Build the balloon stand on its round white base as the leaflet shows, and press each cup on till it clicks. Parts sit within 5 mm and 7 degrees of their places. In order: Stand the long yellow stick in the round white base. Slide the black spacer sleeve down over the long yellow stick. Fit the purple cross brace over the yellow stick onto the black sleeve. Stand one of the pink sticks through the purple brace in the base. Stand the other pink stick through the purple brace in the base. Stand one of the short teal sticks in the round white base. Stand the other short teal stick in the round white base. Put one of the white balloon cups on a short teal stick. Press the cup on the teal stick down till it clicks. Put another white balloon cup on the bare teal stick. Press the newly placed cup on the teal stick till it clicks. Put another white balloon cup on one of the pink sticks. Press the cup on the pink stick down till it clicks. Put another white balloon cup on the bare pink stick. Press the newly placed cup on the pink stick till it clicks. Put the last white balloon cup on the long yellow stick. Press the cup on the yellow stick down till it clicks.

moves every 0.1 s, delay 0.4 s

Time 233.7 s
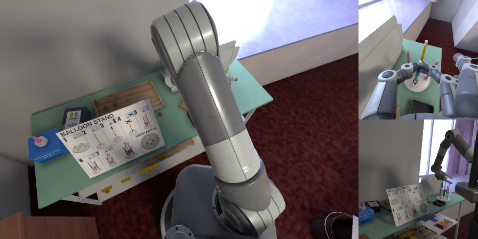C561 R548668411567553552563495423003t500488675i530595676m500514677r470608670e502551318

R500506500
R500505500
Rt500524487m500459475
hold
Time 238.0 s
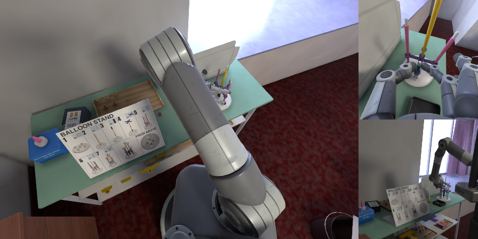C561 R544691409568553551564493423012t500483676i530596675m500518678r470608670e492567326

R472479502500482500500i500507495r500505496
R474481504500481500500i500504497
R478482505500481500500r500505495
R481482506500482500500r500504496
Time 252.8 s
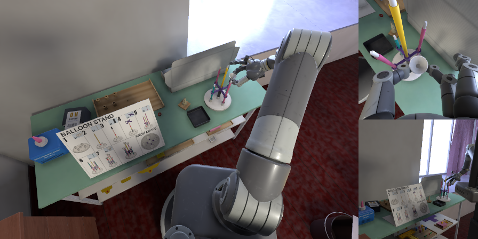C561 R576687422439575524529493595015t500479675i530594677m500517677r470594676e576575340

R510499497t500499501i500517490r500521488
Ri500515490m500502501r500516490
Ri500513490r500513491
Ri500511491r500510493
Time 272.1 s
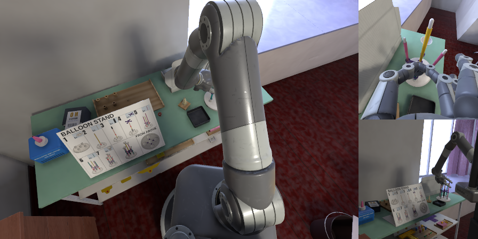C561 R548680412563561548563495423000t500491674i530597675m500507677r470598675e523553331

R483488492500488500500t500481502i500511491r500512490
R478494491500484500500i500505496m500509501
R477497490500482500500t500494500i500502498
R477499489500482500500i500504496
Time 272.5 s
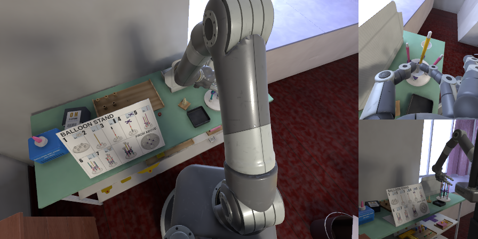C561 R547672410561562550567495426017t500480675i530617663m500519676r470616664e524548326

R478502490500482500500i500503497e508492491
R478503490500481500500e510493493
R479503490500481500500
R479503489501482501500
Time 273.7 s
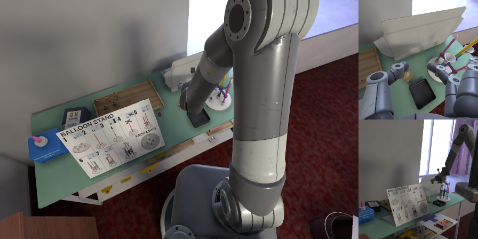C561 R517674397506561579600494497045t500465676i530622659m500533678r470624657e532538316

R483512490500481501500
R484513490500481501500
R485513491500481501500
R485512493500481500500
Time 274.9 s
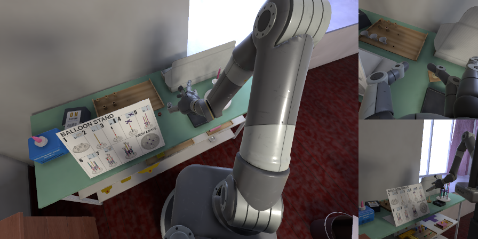C561 R493689384445561557568494573046t500465676i530622659m500533678r470624657e551550330

R487512502500481499500
R485512503499482499500
R482512503499482499500
R480512503500482498500e481516512
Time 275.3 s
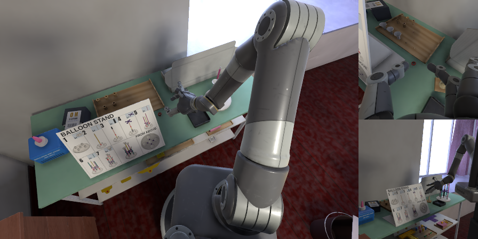C561 R487695383432562539545494589046t500465676i530622659m500533678r470624657e555557335

R478512505500481498500
R473512506500481498500
R469513507500482498500
R464514508500482498500
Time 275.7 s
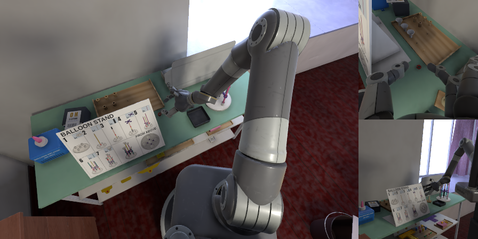C561 R479700384425564518519494598046t500465676i530622659m500533678r470624657e555564340

R458514510501482498500
R452514511501483499500
R450514511501485499500
R451514510501487499500
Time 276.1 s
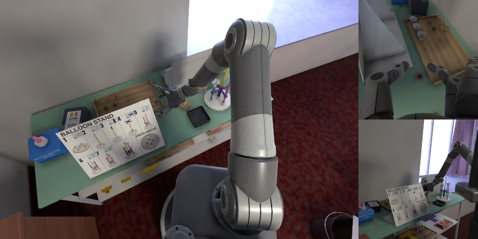C561 R467706386425566496490494599046t500465676i530622659m500533678r470624657e542572346

R458513507501490499500
R465511505501494499500
R475509503501497500500
R485507500
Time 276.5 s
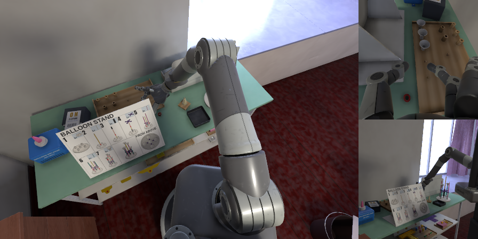C561 R446712390429567478465494593046t500465676i530622659m500533678r470624657e525587350

R494504500
hold
R500499500
hold
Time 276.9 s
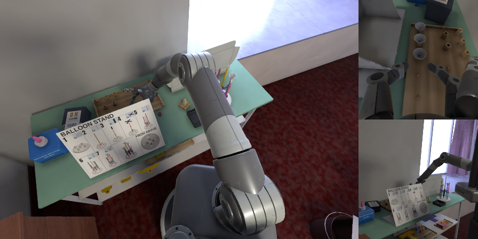C561 R432717392433568471456494590046t500465676i530622659m500533678r470624657e512600350

hold
hold
R495508498500499500500t500505500i500502498m500495500
R488515495
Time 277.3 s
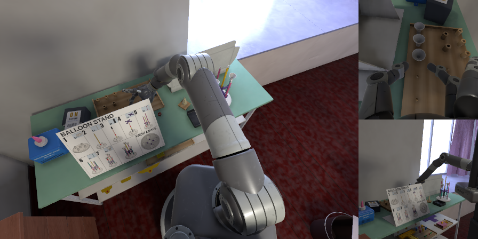C561 R431718392432568472457494590046t500465676i530622659m500533678r470624657e511601350

R484516493501500500500m500495500
R483513492t500504500i500503497m500495500
R486508493t500504500m500495500
R489504495t500504500m500495500e497505500
R494501498t500504500m500495500
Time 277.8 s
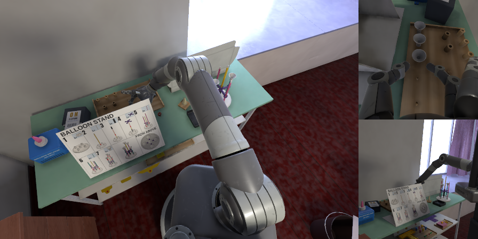C561 R428721391432568471456494589039t500468676i530622660m500530678r470624657e509604350

R499500499t500504500m500495500
Rt500504500m500495500
Rt500504500m500495500
Rt500504500m500495500
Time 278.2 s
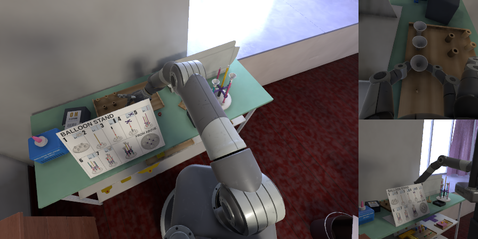C561 R422725388432568472456493589029t500472676i530621660m500524678r470624657e506607349

Rt500504500m500495500
Rt500500501m500498499
R501498500t500508497i500502498m500485494r500498502
R502489500t500517492i500498501m500473486r500496504
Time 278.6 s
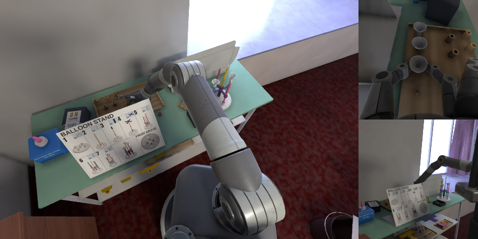C561 R422725388432568472456493590019t500476676i530621660m500519678r470624657e506607349

R505478502500501500500t500524488i500495504m500465480r500493506
R516470505500504500500t500520491i500494505m500470484r500492506
R528467509500507500500t500514494i500493505m500478490r500492506
R537469510500510500500t500510497m500484494r500492506
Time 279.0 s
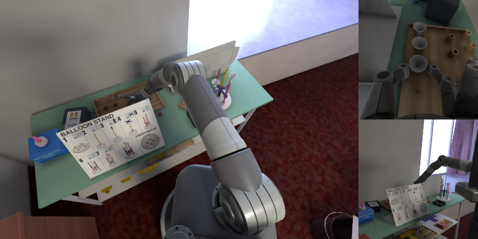C561 R422725388432568472456493590015t500478676i530620661m500516678r470624657e506607349

R542471509499511500500t500511496m500482493r500492505
R544474507499512500500t500512496i500497502r500492505
R546476505500513500500t500515494m500477490r500492505e536465494
R547478501500513500500t500514494i500497501m500479490r500492505
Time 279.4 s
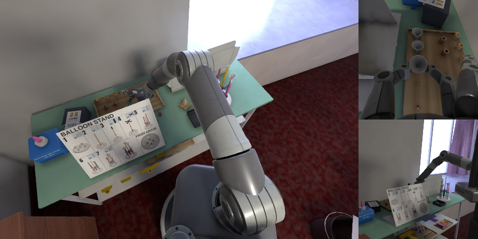C561 R429713390431568477462492592010t500481674i530611668m500513676r470615664e512594348

R549479499499513500500t500511496i500499501m500484493r500492504
R548480497499514501500t500512495i500498501m500482492r500492504
R547481496500514500500t500515494m500478490r500494503
R548480494500514500500t500514494i500501499m500479490r500495502
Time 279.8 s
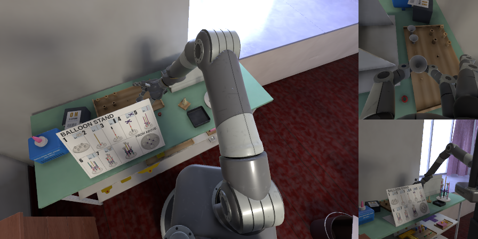C561 R448702394427568491480492598010t500480675i530607671m500514677r470606670e526576346

R547480493499514500500t500515494m500478490
R547480493499514500500t500518492m500474487r500499500
R546478493500513500500t500520491m500470484
R545476492500513500500t500523490m500467482r500501500
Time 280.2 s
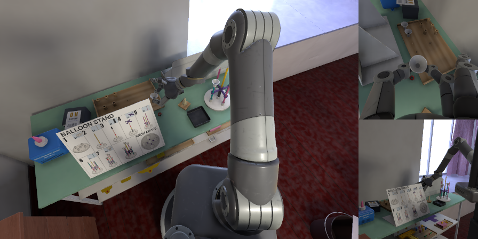C561 R469693393427568507502492600010t500480675i530601674m500513677r470596675e541562340

R544475493499513500500t500525488m500463479
R543474494499512500500
R543472496500512500500
R542470497500512501500
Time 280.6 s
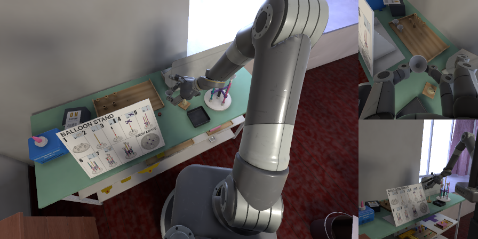C561 R490683390430568523524492597010t500480675i530602674m500513677r470594676e552549329

R542470498500512501500
R542472501500512500500
R543474505500513500500
R545479509499513500500
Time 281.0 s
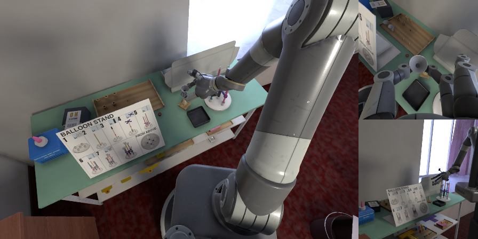C561 R510671388436568536543492590009t500481674i530602674m500513677r470594676e557538315

R546484513499514500500
R546492518500514500500
R545500522500514500500t500523489m500466481
R542508524500514500500m500465480
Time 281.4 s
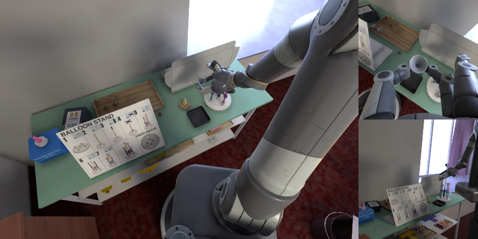C561 R529659389444568548560493580009t500481674i530602674m500513677r470594676e558530301

R540514524500513499500t500525488m500463479
R532517521501511499500
R523518517501508500500
R514516511500505500500
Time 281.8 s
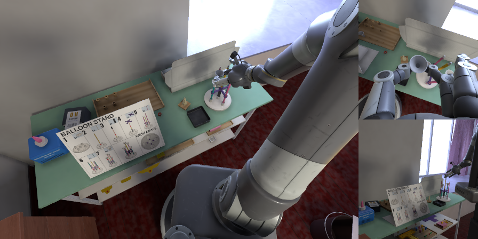C561 R550655396455568558575494565009t500481674i530602674m500513677r470594676e561530299

R508512506500503499500
R503506502t500523489m500466481
Rt500517493i500504498m500473487r500497501
Rt500512495i500503498m500481492r500495502
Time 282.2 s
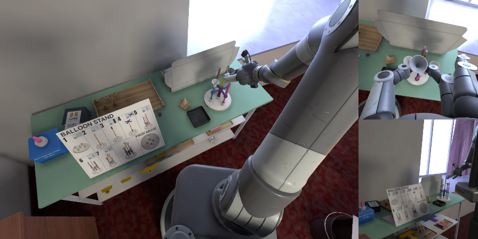C561 R564662406465568565585494553009t500481674i530602674m500513677r470594676e566535307

Rt500510496i500503498m500484493r500497501
Rm500484493r500501500
Ri500499500
hold
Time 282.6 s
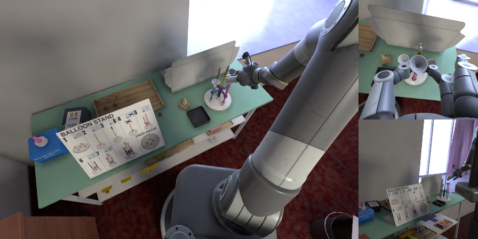C561 R567665407467568565586493550009t500481675i530603674m500513677r470594677e568537309

hold
R500501499i500496502r500501499
R501502497500500499500
R502502495500500498500
R503501495499500498500i500497501
R503502496499500498500
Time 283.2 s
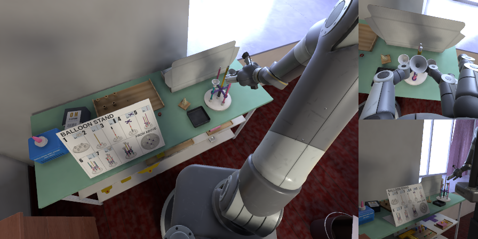C561 R566665407467568565586493550010t500480675i530603672m500514677r470593677e568537309

R502502496499500498500i500497501
R502502496499500498500i500496501
R502502496500500498500
R501503497500500498500
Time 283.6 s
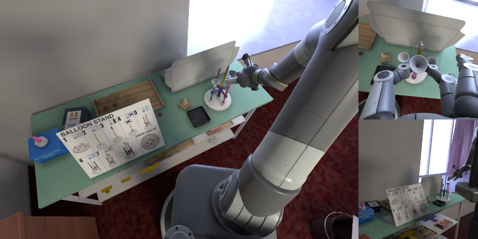C561 R567666405469569565586491550010t500480675i530599675m500514677r470594676e567537309

R500505499
R500506500
R500506500
R500505500
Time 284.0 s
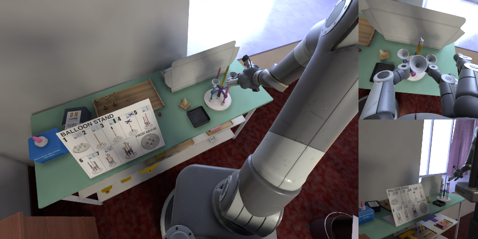C561 R568667404471571565586489550010t500480675i530594676m500514677r470594676e567536308

R499505500
R500506500
R500506500
R500505500
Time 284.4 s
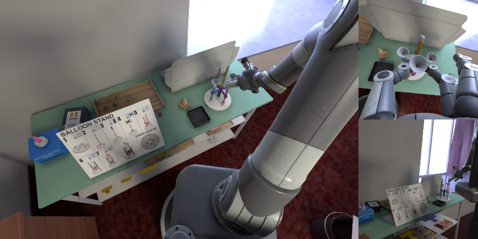C561 R568669403472571564586488551010t500480675i530594676m500514677r470594676e567537310

hold
hold
Rt500514495i500501500m500479491r500501500
R500501500t500511496m500484493
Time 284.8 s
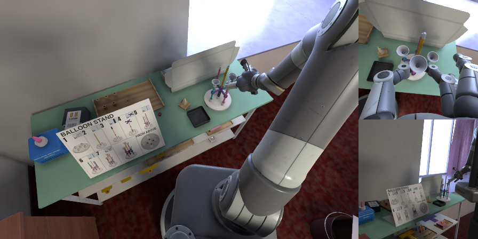C561 R568672403472571564586488550010t500480675i530594676m500514677r470594676e568538311

Rt500509497m500486495
Rt500503499i500499500m500495498r500499500
R500500500t500499500m500501500
Rt500498500m500502500
R500500499t500497500m500502500
R503499495t500496500m500503500
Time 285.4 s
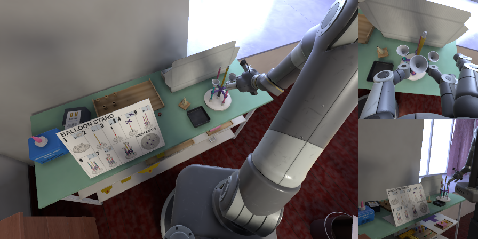C561 R568672403471571564586488551011t500480675i530595676m500514678r470595676e568539312

R507498490i500502499m500503500r500502499
R508498487i500513494m500505500r500513494
R507498487t500499501i500517491r500520489
R505499492i500520488m500503500
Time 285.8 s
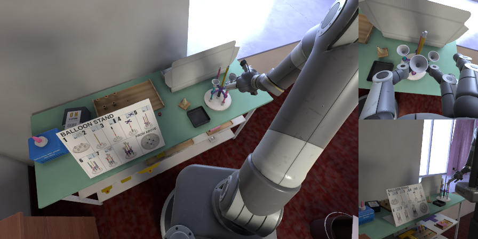C561 R568672403471571564586489551016t500478675i530594676m500517678r470594676e568539311

Ri500515490r500515489
Ri500511492r500512491
Ri500508494r500509493
Rr500505496
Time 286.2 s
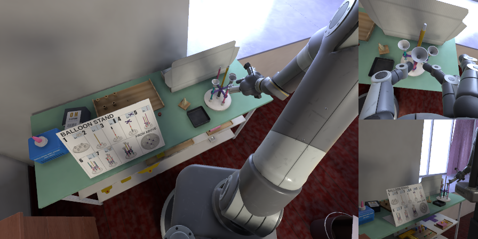C561 R572671398472571565586488550024t500475675i530608669m500522678r470609669e569537309

Ri500503498
R500499500t500504500m500496500
R502496496t500505500m500495500r500501499
R504492493t500505500
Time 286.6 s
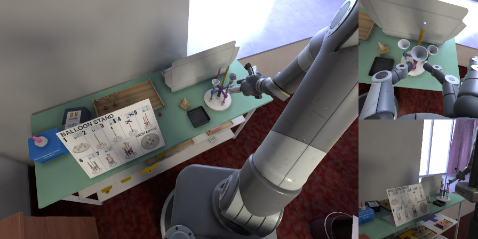C561 R572672398472571564586488550025t500475676i530623658m500523678r470623659e569537308

R504486493t500505500m500495500
R503482495500500501500t500505500m500495500
R500480500498500504500t500505500m500495500
R498480506496500506500t500505500m500495500
R494486513497500505500t500505500m500495500
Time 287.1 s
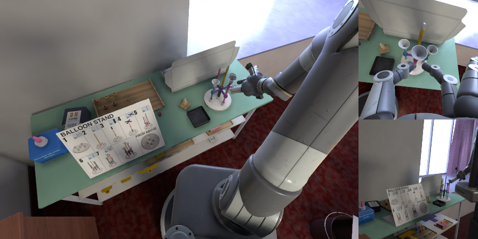C561 R573670396472571564586488550017t500479676i530623659m500519678r470624657e569536307

R490493518t500505500m500495500
R489500517t500505500m500495500
R491503515t500503499m500495498r500500501
R495506509t500512495i500499501m500482492r500495504
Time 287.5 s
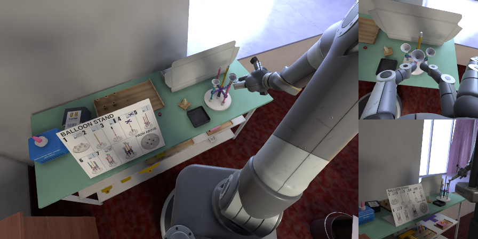C561 R573661396468571563586494550006t500484676i530623659m500513678r470625657e567532302

R498509504t500507497i500490508m500489495r500493506
R499510501t500503499i500490508m500496499r500489509
R500509500t500502499i500494505r500496503
R500509499i500498501m500496498r500501500
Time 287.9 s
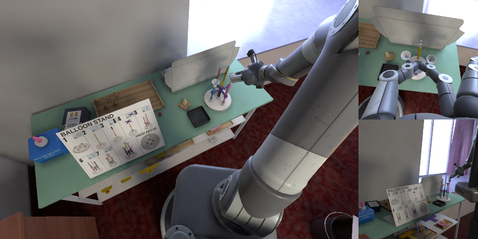C561 R569660403467571562586496551000t500489676i530623659m500509678r470625656e566534305

R500511499t500511494i500501499m500482491r500504497
R500512500t500521489i500499500m500469481r500503498
R499513499t500527485i500494504m500461475r500497502
Ri500492505m500462476
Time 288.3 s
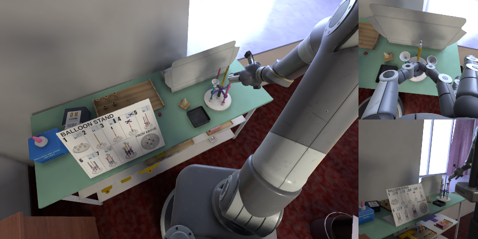C561 R568664405467571562586496551000t500489676i530614666m500508678r470612668e567536307

Ri500492505r500495503
Ri500492505
Ri500492504r500502499
hold
